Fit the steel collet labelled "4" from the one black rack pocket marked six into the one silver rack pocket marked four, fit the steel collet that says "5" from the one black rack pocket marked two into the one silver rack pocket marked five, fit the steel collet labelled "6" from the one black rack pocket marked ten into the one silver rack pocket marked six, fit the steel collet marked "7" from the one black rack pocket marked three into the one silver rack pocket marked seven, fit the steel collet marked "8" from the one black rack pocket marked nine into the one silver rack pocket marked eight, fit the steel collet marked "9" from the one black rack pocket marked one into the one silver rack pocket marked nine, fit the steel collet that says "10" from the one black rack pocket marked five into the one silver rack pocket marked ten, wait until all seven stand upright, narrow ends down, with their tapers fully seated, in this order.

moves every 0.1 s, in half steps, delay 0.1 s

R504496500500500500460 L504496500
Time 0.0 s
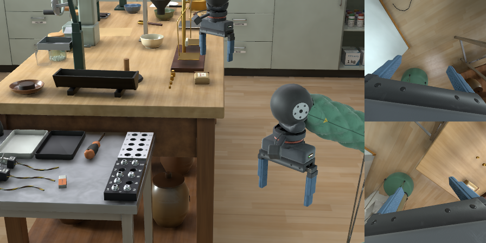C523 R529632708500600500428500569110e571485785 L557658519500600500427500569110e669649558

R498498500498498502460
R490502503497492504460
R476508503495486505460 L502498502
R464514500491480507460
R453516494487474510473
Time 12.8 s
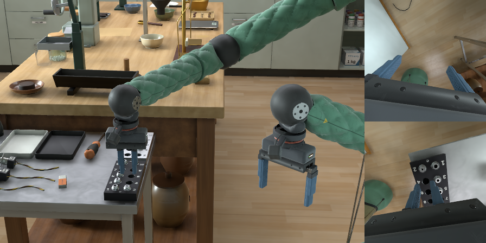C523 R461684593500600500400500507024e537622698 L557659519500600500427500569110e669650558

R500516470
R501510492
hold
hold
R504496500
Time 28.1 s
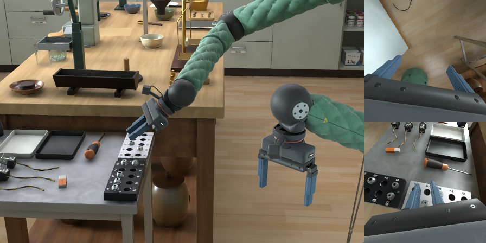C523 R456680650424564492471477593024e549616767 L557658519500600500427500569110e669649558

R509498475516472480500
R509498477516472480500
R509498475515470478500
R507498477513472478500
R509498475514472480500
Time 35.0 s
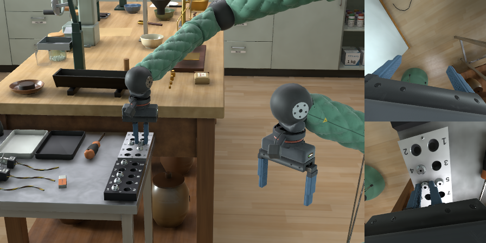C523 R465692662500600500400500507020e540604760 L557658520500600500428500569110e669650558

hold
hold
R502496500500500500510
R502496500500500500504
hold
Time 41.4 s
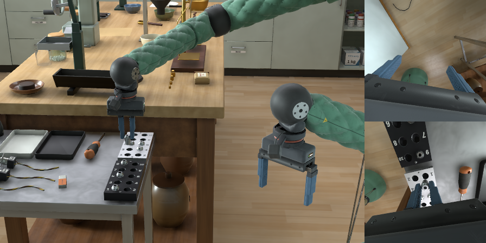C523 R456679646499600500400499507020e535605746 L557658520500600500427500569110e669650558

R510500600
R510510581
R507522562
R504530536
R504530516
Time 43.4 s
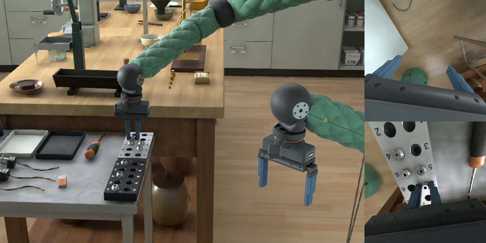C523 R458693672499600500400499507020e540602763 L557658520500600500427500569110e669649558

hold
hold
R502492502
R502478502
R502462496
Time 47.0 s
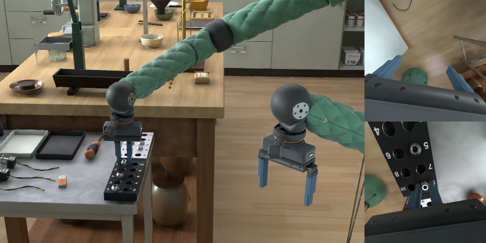C523 R454693627500600500400500507020e534615725 L557658520500600500427500569110e669650558

hold
hold
R502480500
R502464500
R504444503
R506434513e490478503
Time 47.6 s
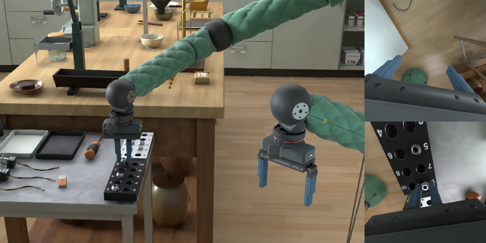C523 R454690627500600500400500507020e534614725 L557659519500600500427500569110e669650558

R513442539e493476527
R520462562
R524480584
R525490594 L502496502
R528498597
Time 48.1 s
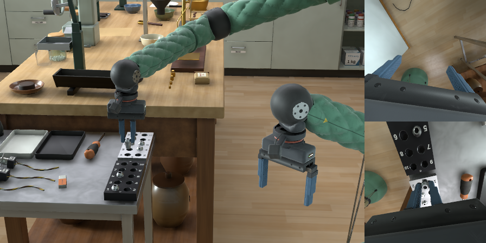C523 R458678639499600500400499507020e534607741 L557658520500600500427500569110e669650558

R528498599
R527498593
R527500589 L504498498
R523512574
R517524554
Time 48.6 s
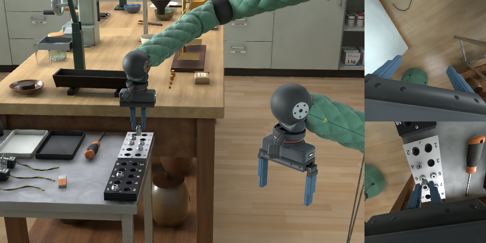C523 R464679664499600500400499507020e539598764 L557658520500600500427500569110e669650558

R510530531
R505526511
R502516502
R502502500
hold
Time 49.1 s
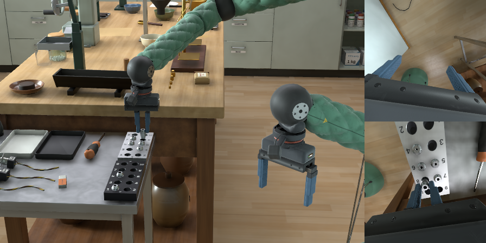C523 R466686672500600500400500507020e542597769 L557659519500600500428500569110e669650558

R504494502
L504496502
hold
R502502500
R502512500
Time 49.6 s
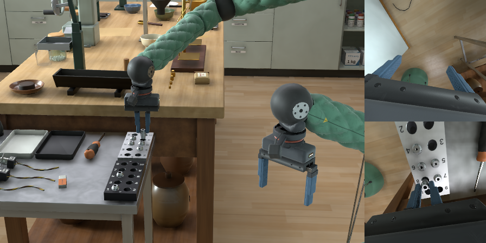C523 R466686672500600500400500507020e542597769 L557658520500600500427500569110e669650558

R502520500e495518478 L502496500
R502522500
R502516500
R504512500
R504504502
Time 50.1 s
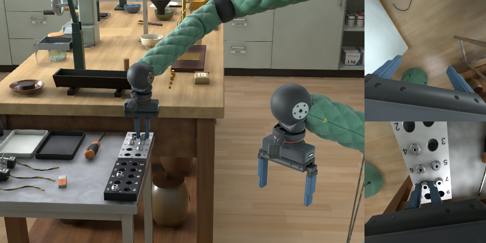C523 R466692672500600500400500507020e541599768 L557658520500600500427500569110e669650558

R502500500
R502498500
hold
hold
R502498500498500500510
R502498500498500500504
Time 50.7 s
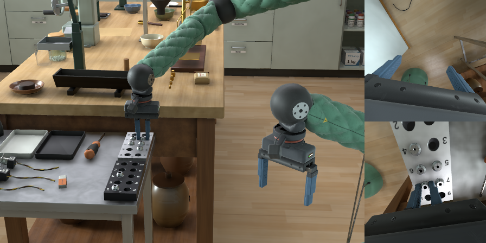C523 R466693672500600500400500507020e541599767 L557658520500600500427500569110e669650558

hold
hold
hold
hold
R504488502
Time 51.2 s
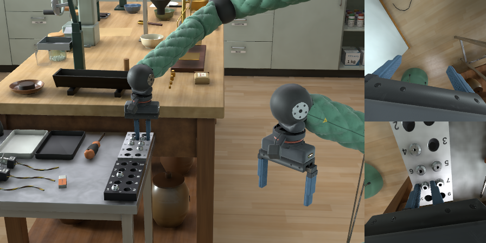C523 R466693672500600500400500507024e541599768 L557658520500600500427500569110e669649558

R504474502
R500460486
R495450460
R492458434
R487474413
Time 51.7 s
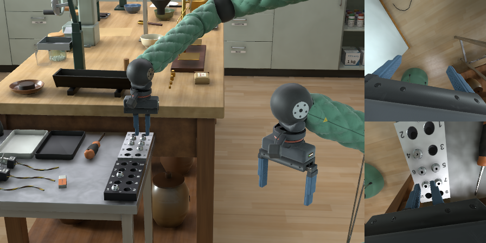C523 R466686668500600499400500507024e540598766 L557658520500600500427500569110e669650558

R486490401502500500505
R484496397 L504496500
R485496395 L504496500
R486494399
R486494399
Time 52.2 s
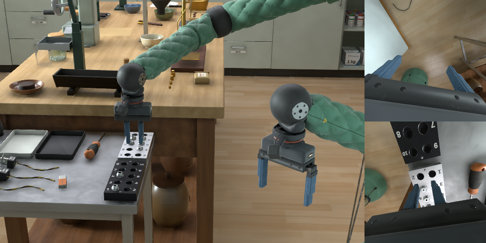C523 R461684643501600500400501507029e535608744 L557658519500600500428500569110e669650558

R486494399e487522379 L504496502
R486496401e489514376
R486494397
R486496401
R486496401
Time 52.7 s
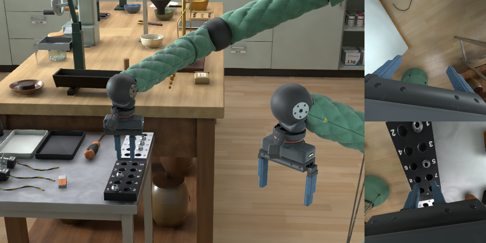C523 R456684615501600500400501507029e532613717 L557658519500600500427500569110e669649558

R486498399
R487500407
R492508431
R497516458
R500516482
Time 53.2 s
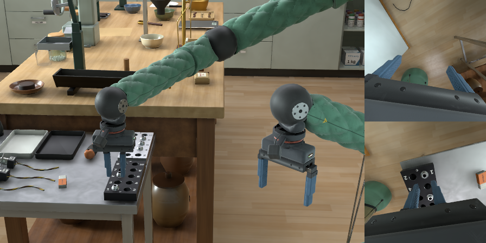C523 R452685591501600500400501507029e533613688 L557659519500600500428500569110e669650558

hold
L502496502
hold
hold
R504510500
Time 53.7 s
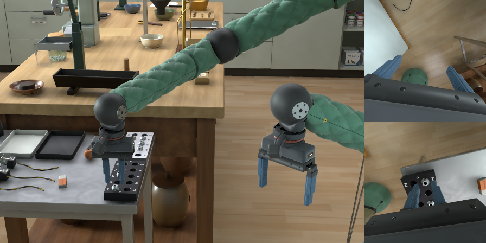C523 R452687588500600500400500507029e534613684 L557658520500600500427500569110e669650558

R502522500498500500500 L504496500
R504522500
R502512502
R504504502
hold
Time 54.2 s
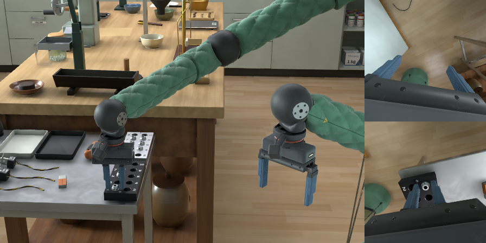C523 R452692588500600499400500507029e535615683 L557658519500600500428500569110e669650558

R504494500500500502471
L502498500
R504496502500500500500
R504496502
hold
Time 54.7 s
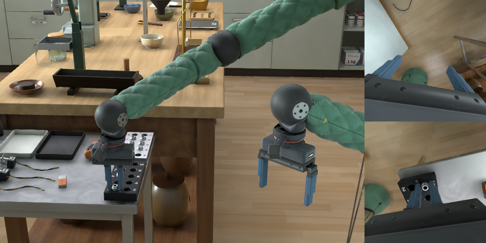C523 R452693588500600499400500507020e535615683 L557658519500600500427500569110e669650558

hold
R504480502
R504464502
R503442508
R504432518e488476501
R505444542e487482528
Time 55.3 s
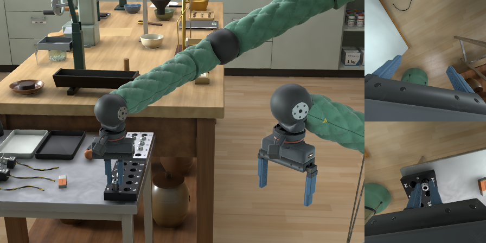C523 R452686588500600500400500507020e534613686 L557658520500600500428500569110e669650558

R506464568e490492550
R509484592
R510492600 L502496502
R511496605
R509496606
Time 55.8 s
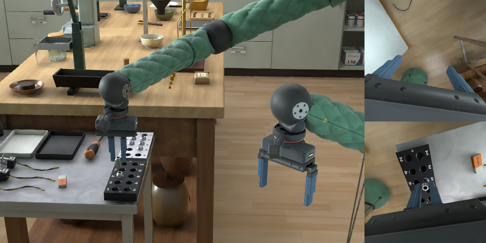C523 R453679607499600500400499507020e531611709 L557658520500600500427500569110e669650558

R509498608 L504498498
R510498603
R510496603
R511496605
R509496608e511478571
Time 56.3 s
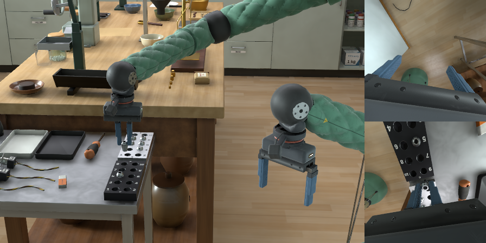C523 R455679635500600499400500507020e533609735 L557658519500600500427500569110e669650558

R509496606
R509496606
R510496602
R510496602
R510500598
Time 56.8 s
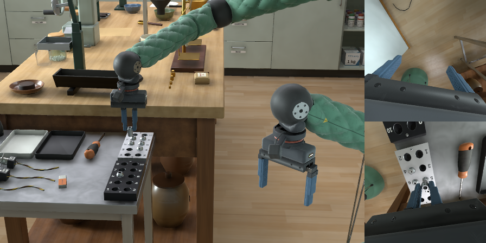C523 R457679663500600499400500507020e538600759 L557658520500600500427500569110e669649558

R507510578
R505522558
R506530536
R504528514
R502516504
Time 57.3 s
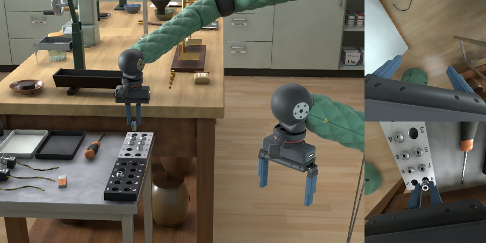C523 R458684681500600499400500507020e542593772 L557658519500600500427500569110e669649558

R502502500
hold
R504494502
L504496502
hold
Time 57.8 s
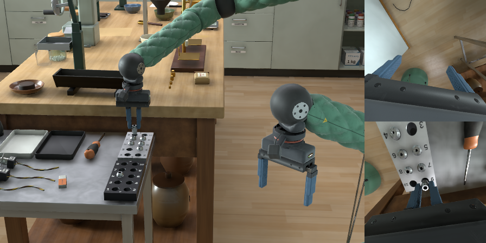C523 R458686682500600500400500507020e542594772 L557658520500600500428500569110e669649558

R502502500
R502512500
R504518500
R504520500 L502496500
R502516500
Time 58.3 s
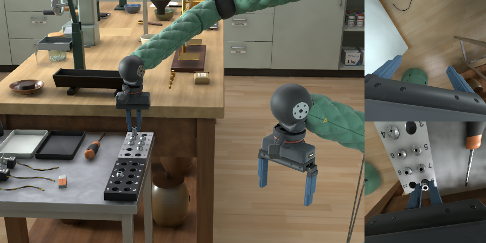C523 R458689682500600499400500507020e542596771 L557658520500600500427500569110e669649558

R502510502
R502504502
hold
R502498500
hold
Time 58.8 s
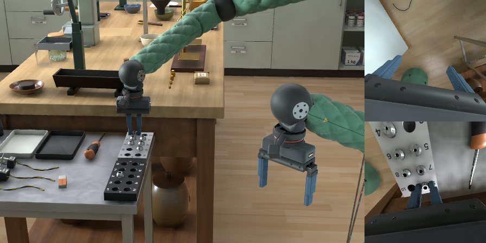C523 R458693682500600500400500507020e542598770 L557658520500600500427500569110e669649558

hold
R502498500500500500510
R502498500500500500509
hold
hold
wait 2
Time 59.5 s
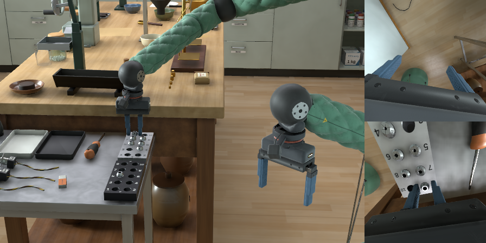C523 R458693682500600500400500507029e542598769 L557658520500600500427500569110e669649558

R504486502
R504472502
R502460486
R499452460
R498460432
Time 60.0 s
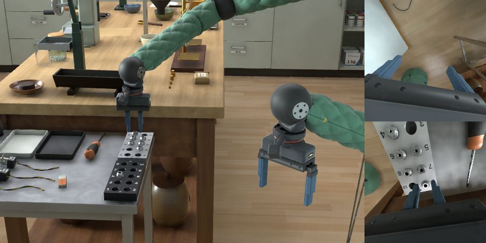C523 R458689680500600500400500507029e542596770 L557658520500600500427500569110e669649558

R495476410e474540419
R496492398 L502498500
R493494394
R496496398
R497494396
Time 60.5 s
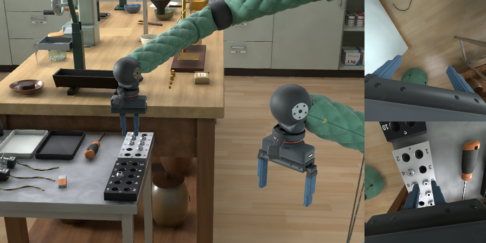C523 R456684658500600500400500507029e537604754 L557659519500600500428500569110e669649558

R495496396
R496494398
R495496396
R495496396
R498498400
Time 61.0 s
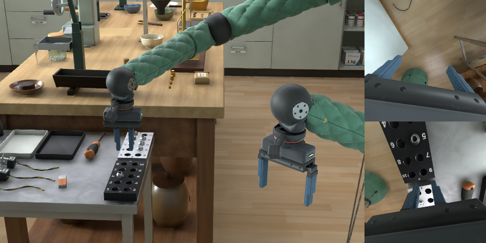C523 R454684630501600500400501507029e533611729 L557658519500600500427500569110e669649558

R497500410e494508384
R497508428
R499514456
R502516482
hold
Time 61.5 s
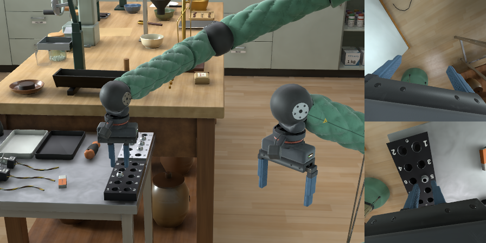C523 R453687608501600500400501507029e532614708 L557659519500600500428500569110e669650558

L502496502
R502494500
hold
R502502500 L504498500
R502516500
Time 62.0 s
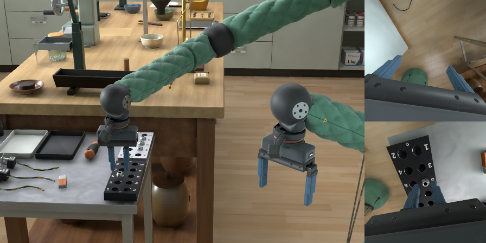C523 R453688607500600500400500507029e533614706 L557658520500600500427500569110e669650558

R504522500
R504518500
R504508502
hold
hold
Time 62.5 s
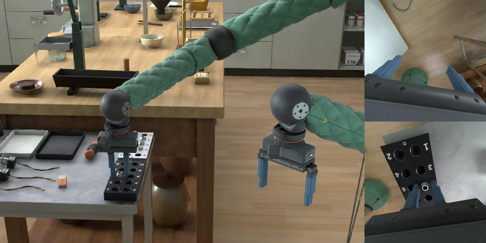C523 R453693607500600500400500507029e533616705 L557658520500600500428500569110e669650558

hold
R502496500500500500471
hold
L502496500
hold
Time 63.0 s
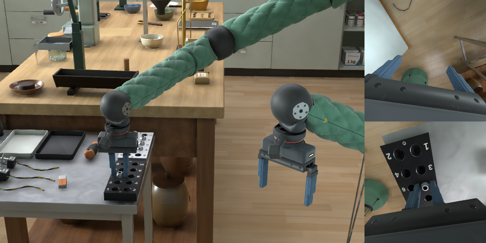C523 R453693607500600500400500507020e533616705 L557658520500600500427500569110e669650558

R502496502500500502500
hold
hold
hold
R504480500
R504460502
